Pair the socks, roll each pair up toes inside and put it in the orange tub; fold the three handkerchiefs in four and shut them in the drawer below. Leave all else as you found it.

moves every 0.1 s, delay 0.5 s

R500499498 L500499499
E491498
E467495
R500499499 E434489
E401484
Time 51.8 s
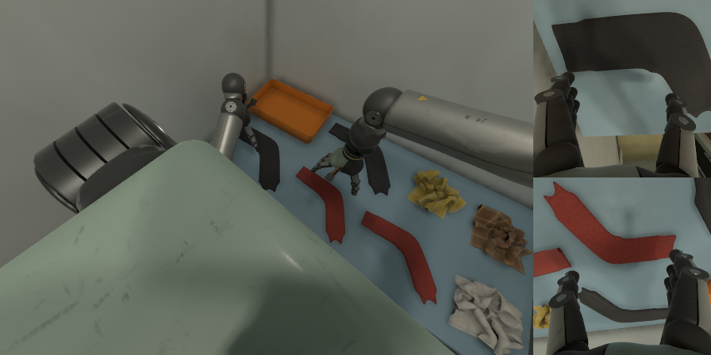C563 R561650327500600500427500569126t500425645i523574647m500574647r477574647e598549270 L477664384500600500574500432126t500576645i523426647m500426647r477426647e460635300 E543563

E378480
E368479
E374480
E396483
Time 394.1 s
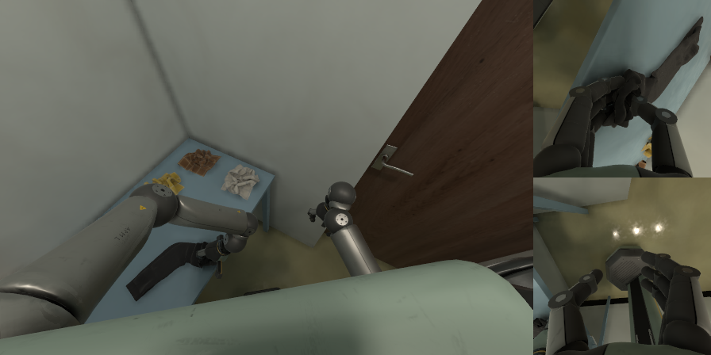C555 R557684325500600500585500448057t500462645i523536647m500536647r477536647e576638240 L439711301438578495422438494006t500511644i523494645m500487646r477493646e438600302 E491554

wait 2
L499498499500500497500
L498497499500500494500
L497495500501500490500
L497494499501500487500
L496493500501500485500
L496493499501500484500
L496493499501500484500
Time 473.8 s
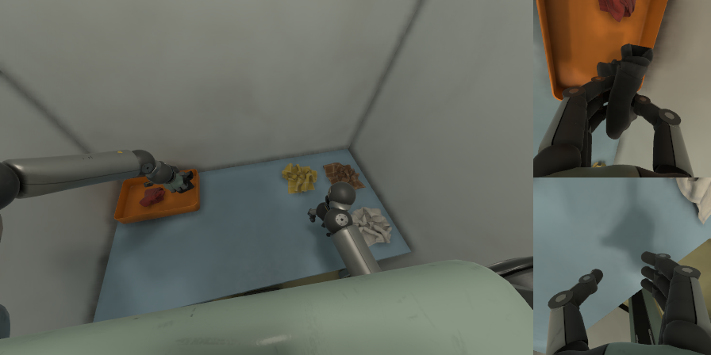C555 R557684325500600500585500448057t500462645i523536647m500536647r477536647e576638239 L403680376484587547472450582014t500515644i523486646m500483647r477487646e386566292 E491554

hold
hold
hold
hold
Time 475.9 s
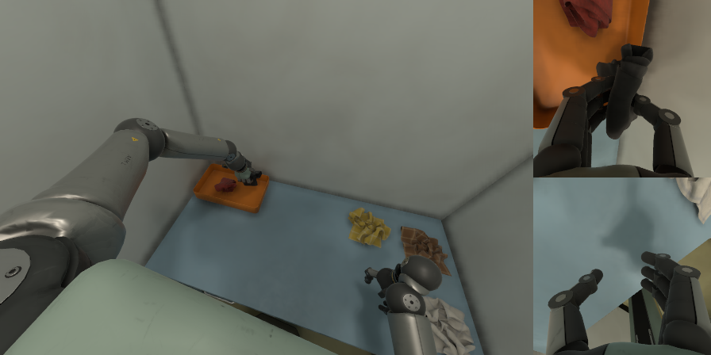C549 R594685286500600500550500413057t500462645i523536647m500536647r477536647e570640202 L479684417513587548522450584014t500515644i523486646m500483647r477487646e430572340 E520549

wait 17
L501501500502501499500
L501504501503501499500
L501507502505501499500
L502508504506501498500
L502510504507500498500
L502510503508501498500
L501511503508501498500
L501511503508501498500
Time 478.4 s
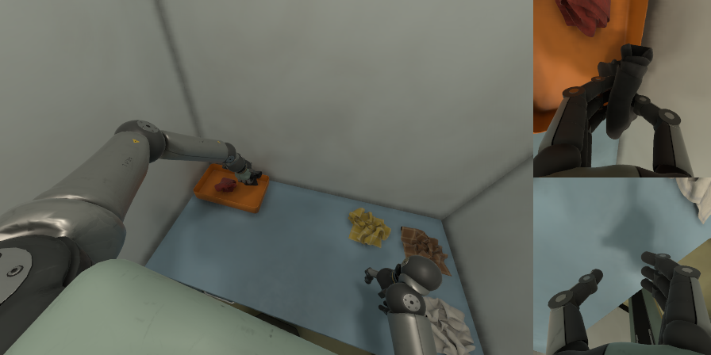C549 R594685286500600500550500413057t500462645i523536647m500536647r477536647e570640202 L479686418514585551523447582014t500515644i523486646m500483647r477487646e430573340 E520549

L501511502507501498500e503520494
L500511502505500498500e503520493
L500512502504500499500e507519494
L501512501504500499500
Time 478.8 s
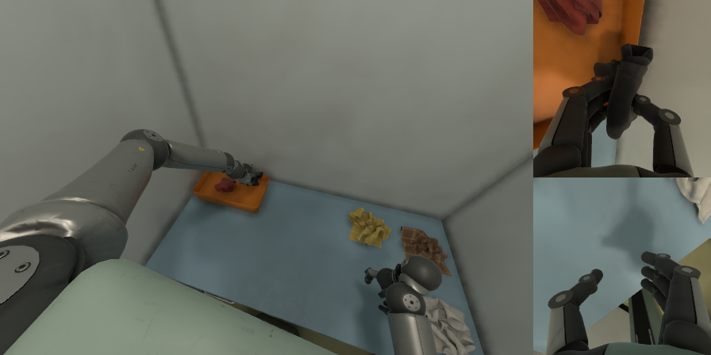C549 R594685286500600500550500413057t500462645i523536647m500536647r477536647e569640202 L480690420517579559522438576014t500515644i523486646m500483647r477487646e430578339 E520549

L501511500504500499500
L500509497503500499500
L499508493
L497506489
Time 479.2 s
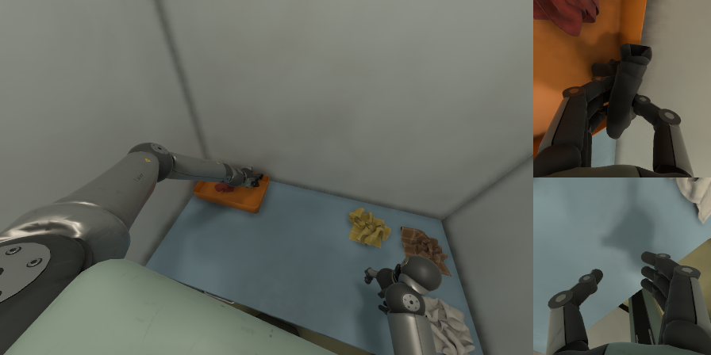C549 R594686286500600500550500413057t500462645i523536647m500536647r477536647e569640202 L480696422520573566520431570014t500515644i523487646m500483647r477487646e431586336 E520549

L496505487
L496505487498500501500
L496505488497500501500
L497504489497500501500
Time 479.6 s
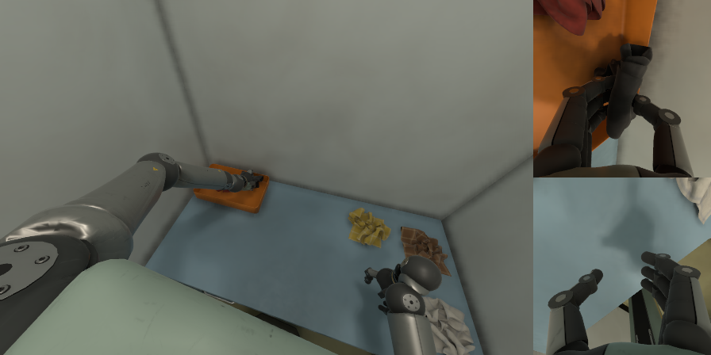C549 R594686286500600500550500413057t500462645i523536647m500536647r477536647e569640202 L481701422521570569520428567014t500515644i523487646m500483647r477487646e433592334 E520549

L497505489497500501500
L498506490496500501500
L498507491496500501500
L499506493496500502500
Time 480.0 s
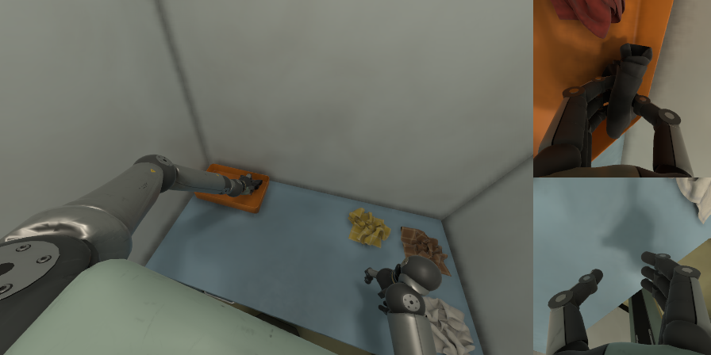C549 R594686286500600500550500413057t500462645i523536647m500536647r477536647e569640202 L479704418520571568520429568014t500515644i523487646m500483647r477487646e432593333 E520549

L499505494
L500502497498500501500
L499501498
L500499499
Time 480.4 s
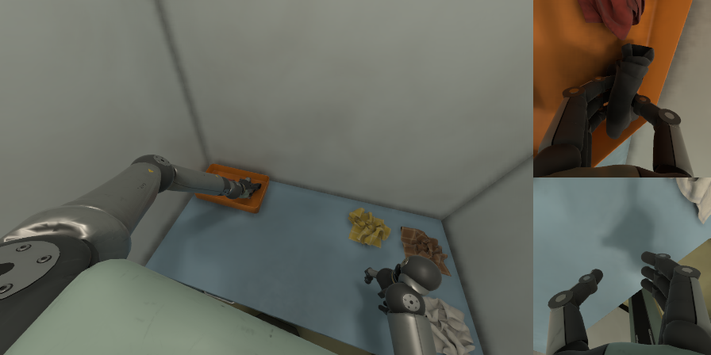C549 R594686286500600500550500413057t500462645i523536647m500536647r477536647e569640202 L478707413519575564521434572014t500515644i523487646m500483647r477487646e430593333 E520549

hold
hold
hold
hold
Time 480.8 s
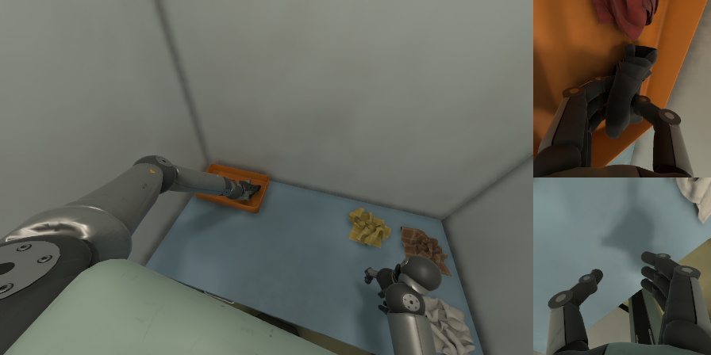C549 R594686286500600500550500413057t500462645i523536647m500536647r477536647e569640202 L477710411518578561522437574014t500515644i523487646m500483647r477487646e431593333 E520549

hold
L500499500
hold
L500499499
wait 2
L499501498t500492497i500504499m500507498
L499502497499500500500t500497499i500501500m500504499r500499500
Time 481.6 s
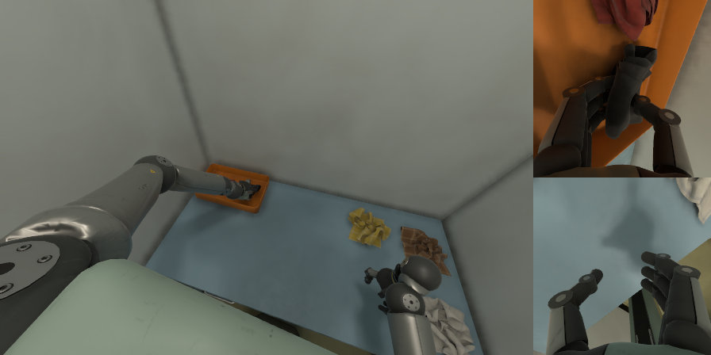C549 R594686286500600500550500413057t500462645i523536647m500536647r477536647e569640202 L477710412518578561522437574014t500515644i523487646m500483647r477487646e431593333 E520549

L499501495495500501500t500505501i500494501m500498500r500494501
L499499495491500502500t500504501i500496500m500500499r500496500
L500498496490500503500t500507501i500493500m500497499r500493500
L500498495489500503500t500504501i500497500m500499499r500496500
L500498495489500503500t500507500i500496500m500496499r500495500
L499496496490500503500t500504500i500499500r500498500
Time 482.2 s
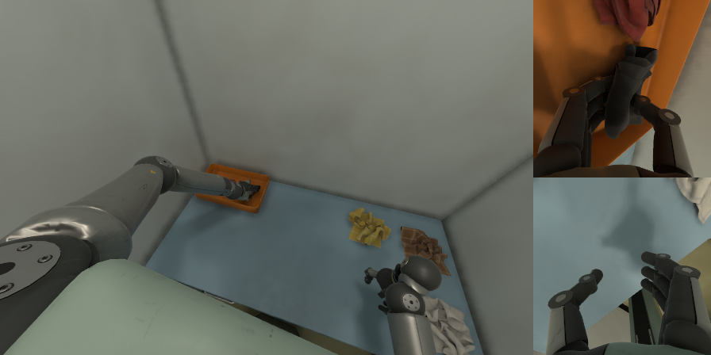C549 R594686286500600500550500413057t500462645i523536647m500536647r477536647e569640202 L477710411518578560522437575015t500515644i523486646m500483647r477487646e431594333 E520549

L499495495490500503500t500507500i500496500m500494500r500496500
L500492496489500503500i500498500m500498500r500498500
L500487498490500503500t500507500i500495500m500496501r500495500
L499483498492500503500i500497500m500499500r500497500
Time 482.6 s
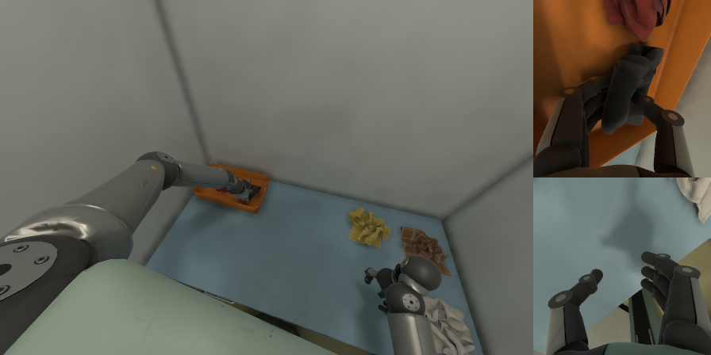C549 R594686286500600500550500413057t500462645i523536647m500536647r477536647e569640202 L476710409515586548524449583025t500522645i523480647m500479647r477480646e434591335 E520549

L500477499492500503500i500494500m500495500r500494500
L500473500493500502500i500494500m500495500r500494500
L501467502494500502500
L500463500495500502500
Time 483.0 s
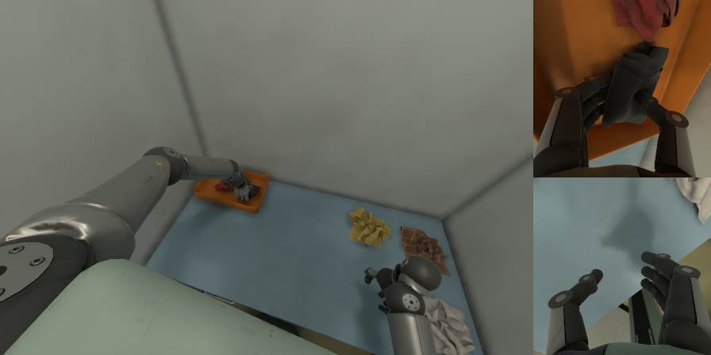C549 R594686286500600500550500413057t500462645i523536647m500536647r477536647e569640202 L476709407511593534526464590036t500528645i523477647m500475646r477476646e439588336 E520549

L502463493r500499500e490472507
L502468486
L502474483
L502482484
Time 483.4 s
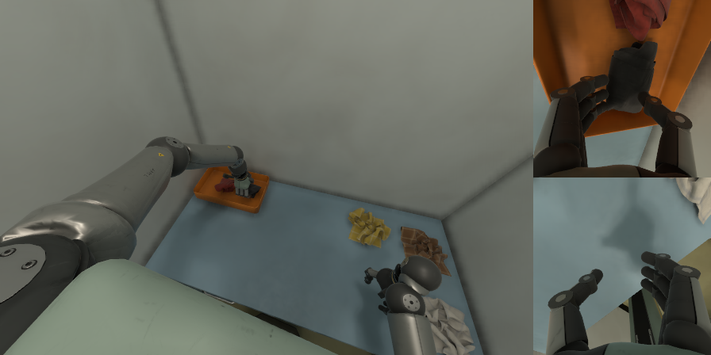C549 R594686286500600500550500413057t500462645i523536647m500536647r477536647e569640202 L476700407507597523527476593044t500533645i523471647m500471646r477471647e441582339 E520549

L502491490
hold
hold
hold
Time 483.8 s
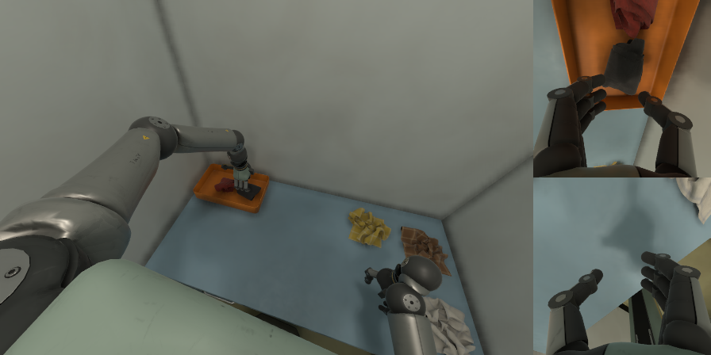C549 R594685286500600500550500413057t500462645i523536647m500536647r477536647e569640202 L476684405506598519527480594046t500533645i523469647m500469646r477468647e436570341 E520549

B500499499
B503491493
B507476481
B511462470
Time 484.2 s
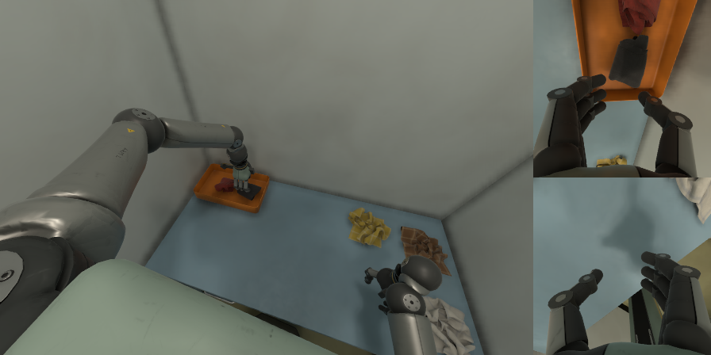C549 R594685286500600500550500413057t500462645i523536647m500536647r477536647e570640202 L477680401506598519527480594046t500533645i523469647m500469646r477468647e432567341 E520549

L509498498500501501500 B513455465
B513458467
B509469475
B504485487
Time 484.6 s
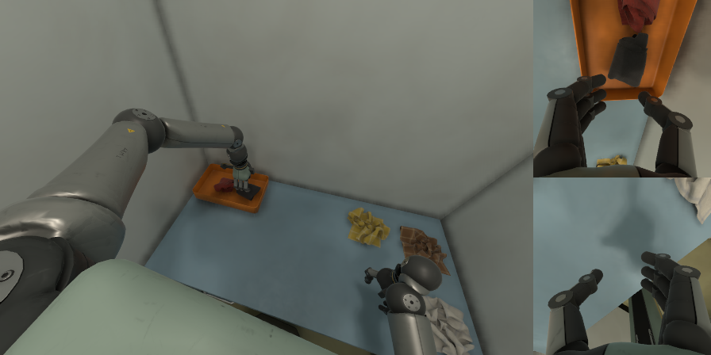C549 R595685286501600500550500413057t500462645i523535647m500536647r477536647e571640202 L478680401506598519527480594046t500533645i523469647m500469646r477468647e433567341 E520549

hold
hold
hold
hold
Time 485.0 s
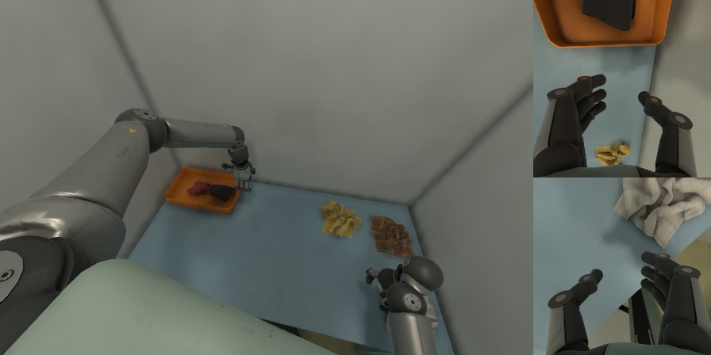C549 R594686286499600500549501413057t500462645i523536647m500536647r477536647e567640202 L477680401505598518528481594046t500533645i523469647m500469647r477468647e430567341 E520549

hold
hold
hold
hold
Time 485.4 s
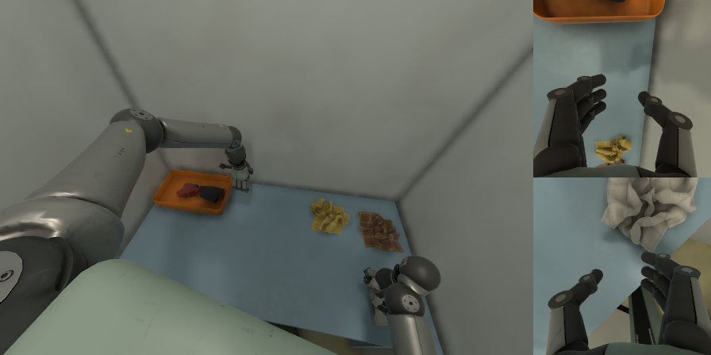C549 R593685286500600501550500413057t500462645i523536647m500536647r477536647e570640202 L476680401506598519527480594046t500533645i523469647m500469647r477468647e431567342 E520549

hold
R498499505501502500500t500501500i500499500m500499500r500499500 L506500496t500499500i500501500m500501500r500501500
R500500512502505500500t500505500i500495500m500495500r500495500 L517500491499500500500t500495500i500505500m500504500r500504500
R500499519503508501500t500508500i500492500m500492500r500492500 L527500486498501501500m500505500r500505500
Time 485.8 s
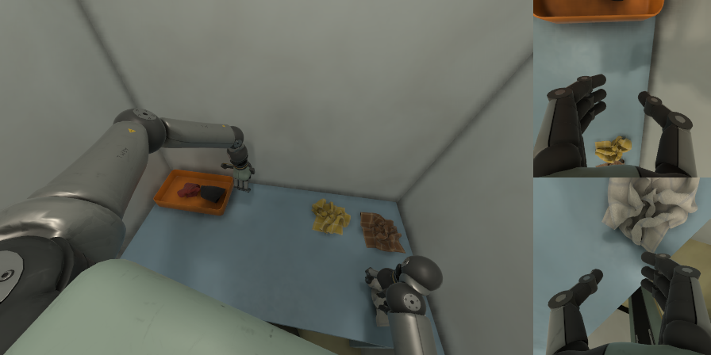C549 R594686286500600500549500413057t500462645i523536647m500536647r477536647e568640202 L477680401506598518528481594046t500533645i523469647m500469647r477468647e431567341 E520549

R499499524504509501500t500511500i500489500m500489500r500489500 L532500483498501501500t500495500i500505500m500505500r500505500
R497499527504510500500t500512500i500488500m500488500r500488500 L535500481498501501500t500498500i500501500m500501500r500501500
R496498529504512500500t500512500i500488500m500488500r500488500 L537501480498501501500t500494498i500503499m500502499r500503499
R497498530505512501500t500512500i500489500m500488500r500488500 L538501479497501501500t500499500i500501500m500500501r500500501
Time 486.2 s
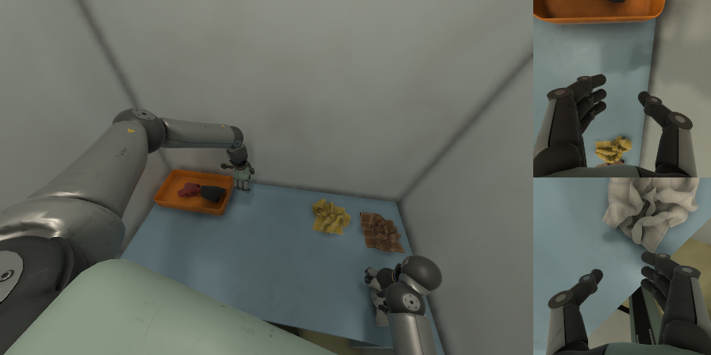C549 R594685287500600501549501413057t500462645i523535647m500536647r477536647e570640203 L479680400506598519528480594046t500533645i523469647m500469646r477468647e433567342 E520549

R497498529505512501500t500505500i500494500m500495500r500494500 L538501479497501501500t500495499i500503500m500502500r500502500
R496498529505512500500t500505500i500495500m500495500r500495500 L539500480498500501500t500500501i500500501m500500501r500500501
R497498530505512500500t500502499i500498499m500499499r500498499 L539500479498501501500m500501500r500501500
R497498530505511500500t500506498i500497499m500497499r500497499 L538501479497501501500i500499500
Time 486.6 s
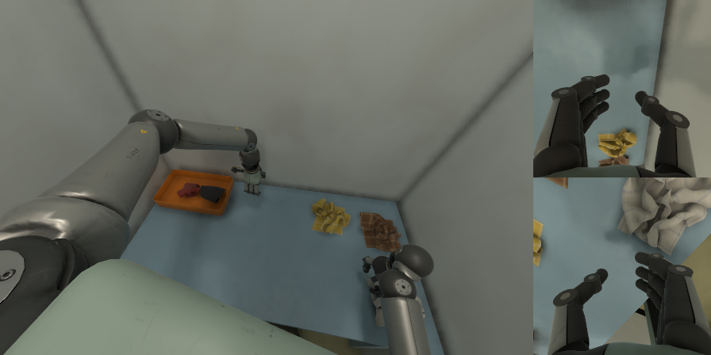C549 R593685296500600505538505408041t500469645i523527647m500528647r477528647e569641211 L489681395505599516529483594037t500529645i523473647m500474646r477473646e440568342 E520549

R496498530505511501500t500503500i500499500m500498500r500499500 L538501479497501501500t500501500
R496498530505512501500t500502500i500499500m500499500r500499500 L538501480497501501500
R496498530505512500500t500505498i500497499m500497499r500497499 L539501479
R497498530505512500500t500499500i500501500m500501500r500501500 L537501479498500501500
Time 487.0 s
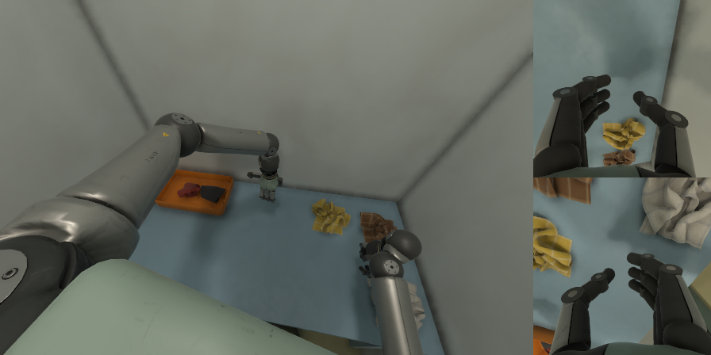C549 R591685311501599512518512402018t500480645i523516647m500516647r477516647e568641221 L508682385504599512530488595033t500525645i523475647m500475647r477474647e453570342 E520549

R496498530505512500500t500500501i500501500m500500501r500501500 L538501479497501501500
R496498530505512500500m500501501 L538500479497501501500
R497498529504511500500 L537501480498501500500
R496498526504510501500 L533501481498501500500
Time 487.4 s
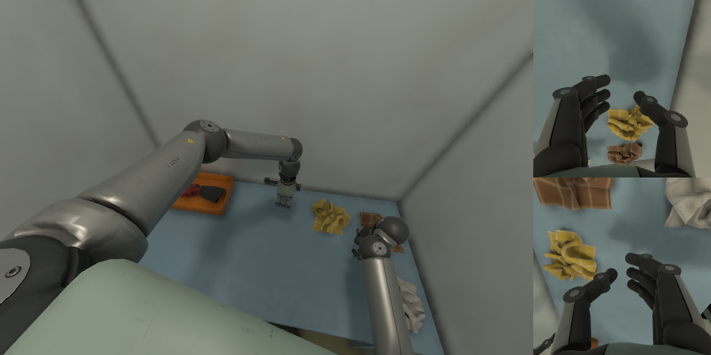C549 R590685325503598519501519402012t500484644i523514646m500514646r477514646e565640232 L526682377502600507532493594034t500526645i523475647m500475647r477474647e468573339 E520549

R496498523504509501500 L528501483498501501500
R497498517503507500500e494494514 L520500488
R498498511502505499500e499496508 L513499490500500500500e525507477
R499499504e499498505 L506498494e514503486
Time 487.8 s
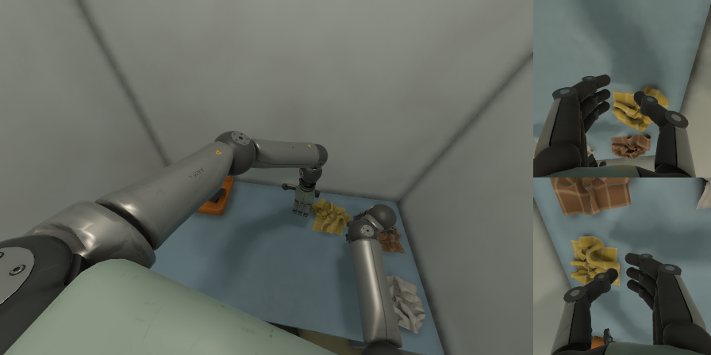C549 R588684339507597525483526405012t500484645i523514646m500514647r477514646e561638243 L543683368501600503533497594034t500527645i523475647m500475647r477474647e485576332 E520549

R498498501501501500500e498499504 Le507502493
hold
hold
hold
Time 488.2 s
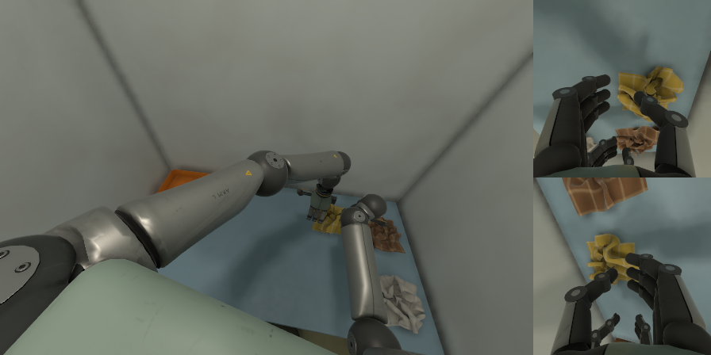C549 R587684350509595528470530409012t500485645i523514646m500514647r477514646e557634251 L556684361500600500534500594034t500527645i523475647m500475647r477474647e502580320 E520549

hold
L497499497
L496498496
hold
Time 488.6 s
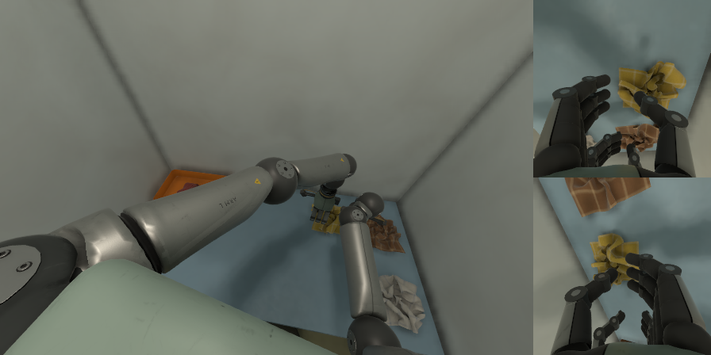C549 R587684351511595529467531411012t500485645i523514646m500514647r477514646e557634252 L558684361500600500534500594034t500527645i523475647m500475647r477474647e505580317 E520549

hold
hold
hold
R500501499 L498500498e504503496
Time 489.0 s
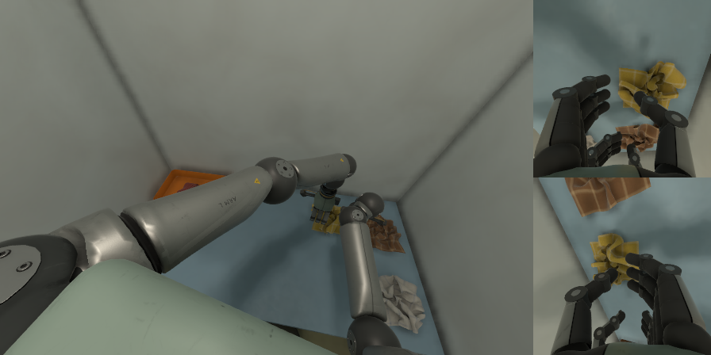C549 R587684351511595529467531411012t500485645i523514646m500514647r477514646e557634252 L558684361500600500534500594034t500527645i523475647m500475647r477474647e505580318 E520549

R500507499e500506503 L498506498e504509496
R499515499e500515503 L498515497e503517497
R499522499e499520503 L497522498e504524495
R499525500e496519503 L498524499e507527491
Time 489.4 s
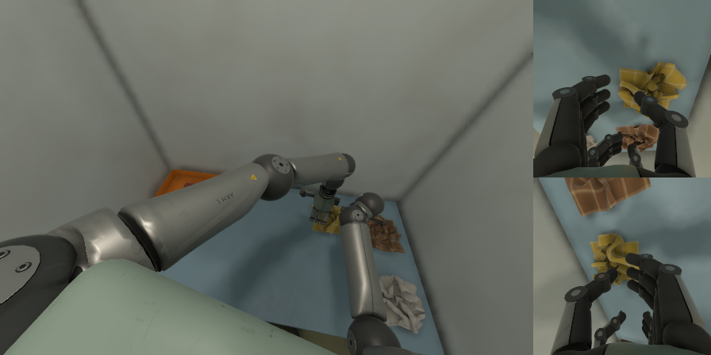C549 R587684351511595529468531411012t500485645i523514646m500514647r477514646e557634252 L557684360500600500534500594034t500527645i523475647m500475647r477474647e503580319 E520549

R499522499e497519503 L498522498e506525493
R499518499e500519503 L498518498500500500500e502521498
R499516499e502520503 L498515498e500518502
R499512499e505519503 L498511498e497515505
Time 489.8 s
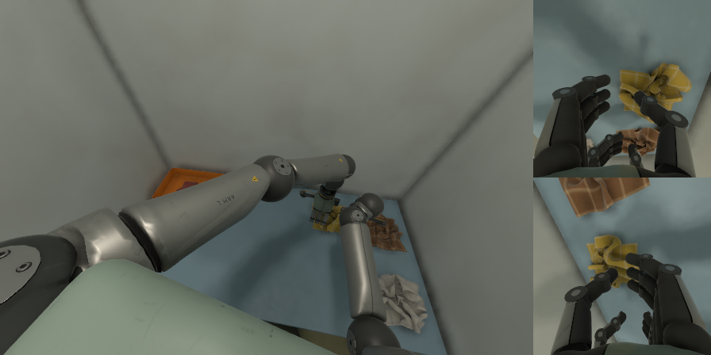C549 R587685351510595529468531411012t500485645i523514646m500514647r477514646e556633252 L557685360500600500534500594034t500527645i523475647m500475647r477474647e504579319 E520549

hold
L497499499
hold
hold
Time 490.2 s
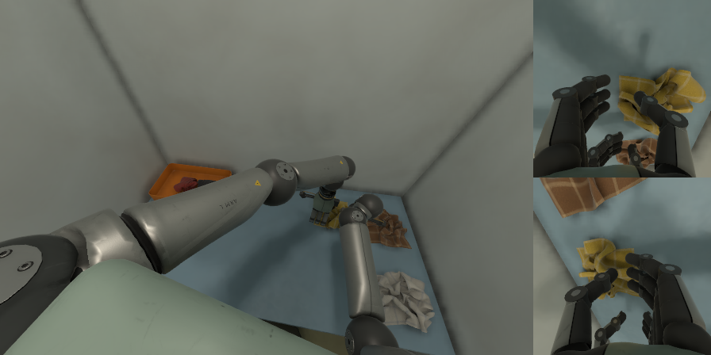C549 R587686351510595529468531411012t500485645i523514646m500514647r477514646e555634252 L557686360500600500534500594034t500527645i523475647m500475647r477474647e505581317 E520549

hold
E497500
E478502
E449505
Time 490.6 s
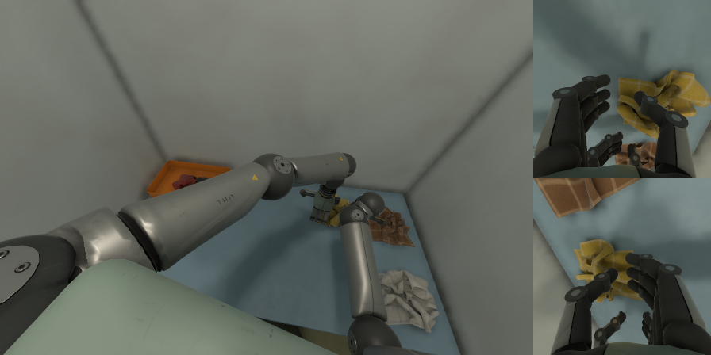C549 R587684351511595529468531411012t500485645i523514646m500514647r477514646e557634252 L557684360500600500534500594034t500527645i523475647m500475647r477474647e504579319 E520549

E421509
E408510
E418509
E446506
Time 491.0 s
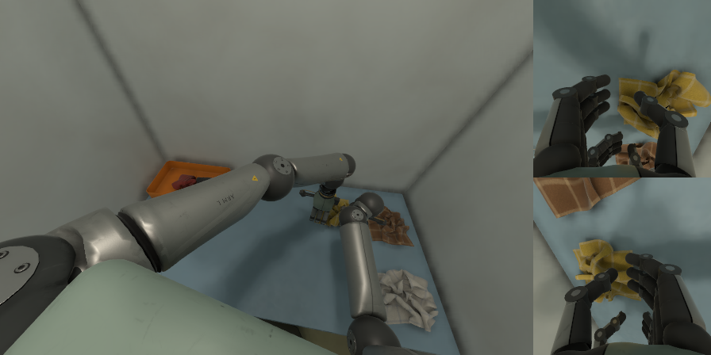C549 R587684351510595529468531411012t500485645i523514646m500514647r477514646e557634252 L557684360500600500534500594034t500527645i523475647m500475647r477474647e504579319 E520549

hold
hold
hold
hold
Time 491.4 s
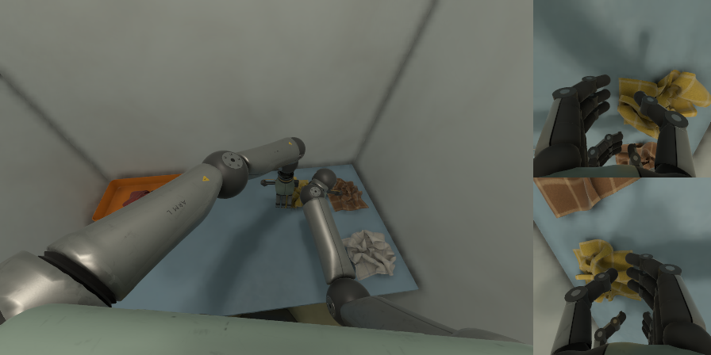C551 R544683373500595531498531405012t500485645i523514646m500514647r477514646e547633269 L513683372500600500501500600034t500527645i523475647m500475647r477474647e476579315 E501551

hold
hold
R503501502499500499500 L496500500502500501500
R506503506 L494501504504500501500
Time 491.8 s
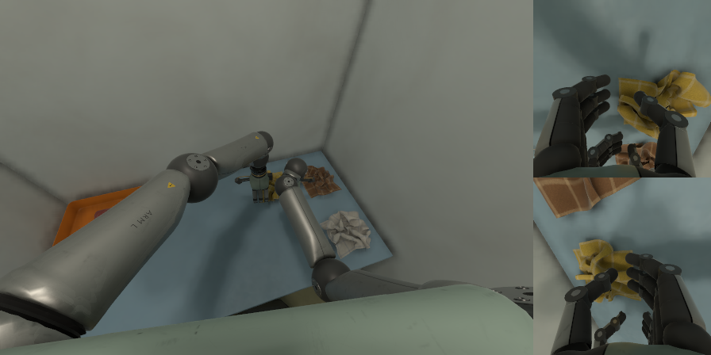C552 R525683377496595531511531406012t500485645i523514646m500514647r477514646e542633275 L494683372500600500488500599034t500527645i523475647m500475647r477474647e465579311 E493552

R509505510498500498500 L492503507506500502500
R510508510497500497500 L490506508508500503500
R510511510497500497500 L491510507510500503500
R507513507498500497500 L494511505510501503500
R504512503499500498500 L496512501507501503500
R502512500499500499500 L498512499505500502500
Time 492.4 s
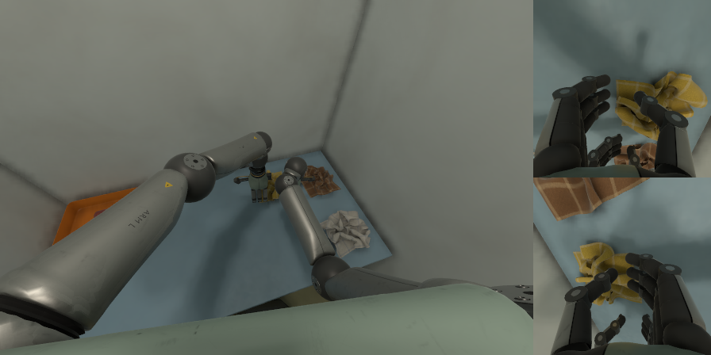C552 R526684379497595530512530405012t500485645i523514646m500514647r477514646e542632277 L493683373499600503488497599034t500527645i523475647m500475647r477474647e463579311 E493552

R500510499 L500510498
R499507499 L499506498
L500503498
hold
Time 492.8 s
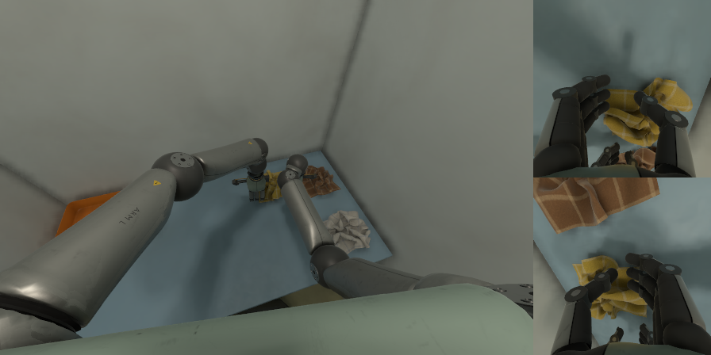C552 R530689383501597526513525404012t500485645i523514646m500514647r477514646e542630282 L489688377495599516489484598034t500527645i523475647m500475647r477474647e457580312 E493552

L499499498
hold
hold
hold
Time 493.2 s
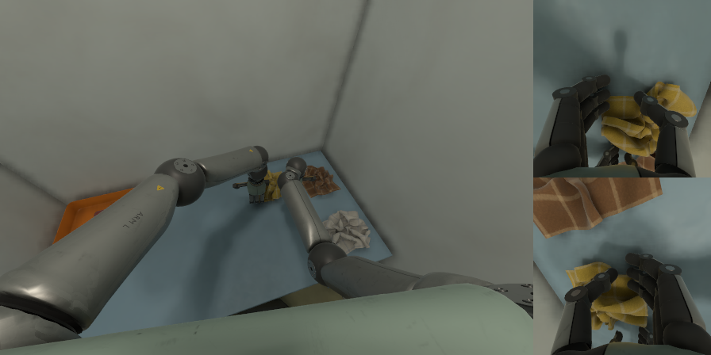C552 R530694383502597525513524404012t500485645i523514646m500514647r477514646e540629283 L489692378493598520489479597034t500527645i523475647m500475647r477474647e458583311 E493552

L499499499
L500499500
L500499499
hold
R500499499
hold
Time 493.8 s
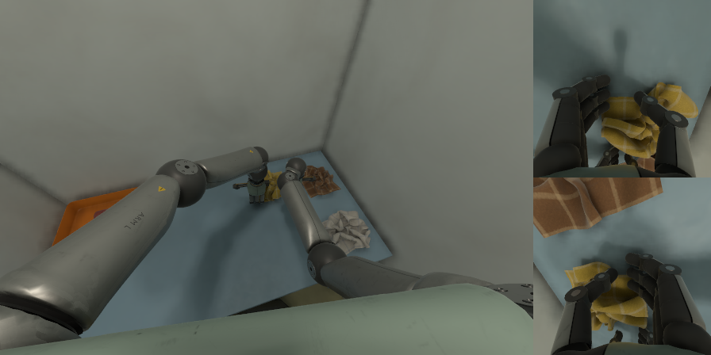C552 R530694383502597525513524404012t500485645i523514646m500514647r477514646e540629283 L489693378493598520489479597034t500527645i523475647m500475647r477474647e458583311 E493552

hold
R500500499 L499499498
L499500498
R500500499
L499500498
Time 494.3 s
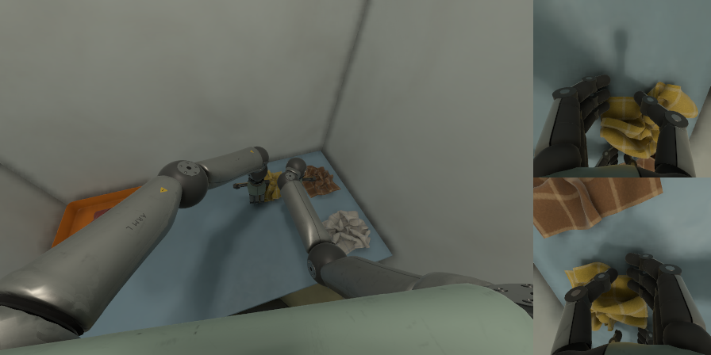C552 R530694383502597525513524404012t500485645i523514646m500514647r477514646e540629283 L489693378493598520489479597034t500527645i523475647m500475647r477474647e459583310 E493552

R500500499 L499500499
hold
R500500499 L499500498
R500500499 L498500497
R500501497 L496500496
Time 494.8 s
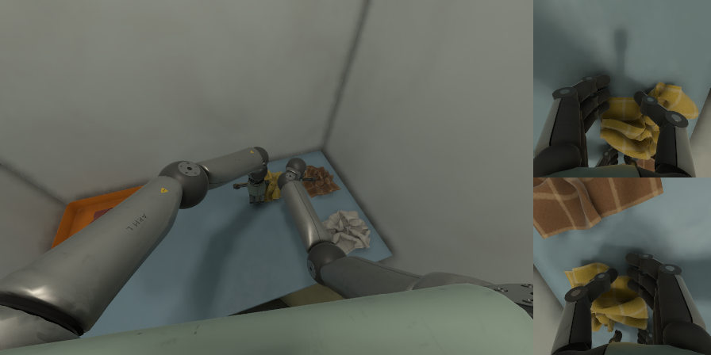C552 R530695383502597525513524404012t500485645i523514646m500514647r477514646e540629283 L489693378493598520489479597034t500527645i523475647m500475647r477474647e459584310 E493552

R500501495 L494500494
R501500494 L492500492
R502500493 L491500491
R502500492 L490500491
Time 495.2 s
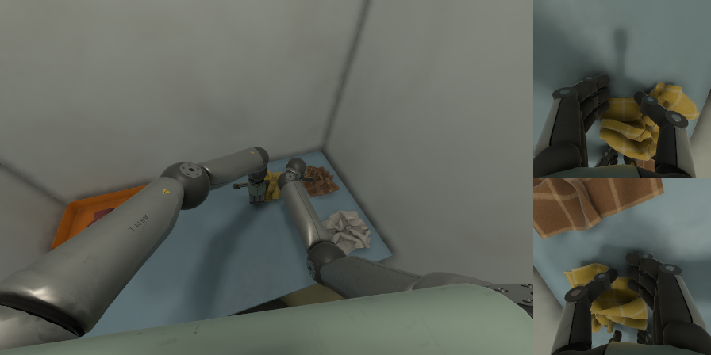C552 R530695384502597525513524404012t500485645i523514646m500514647r477514646e540629283 L489694378493598520489479597034t500527645i523475647m500475647r477475647e460584310 E493552

R502500492 L490500490r500497501
R502501492r500501501 L490500490
R502501492500500499500 L490501490
R503501492 L490501491r500496501
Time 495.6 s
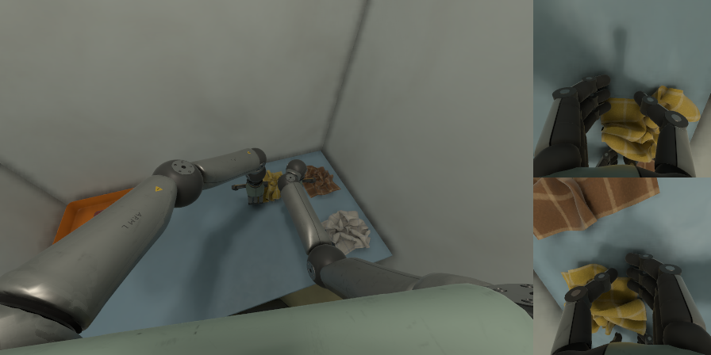C552 R531696382502597525513524404012t500485645i523514646m500514647r477514646e540630282 L487694377493598520489479597034t500527645i523475647m500475647r477477646e455583311 E493552

R503501492r500504502 L490501491500500501500r500495501
R502502492 L489501491
R502502492r500506503 L490501490r500494502
R502502491 L490501490
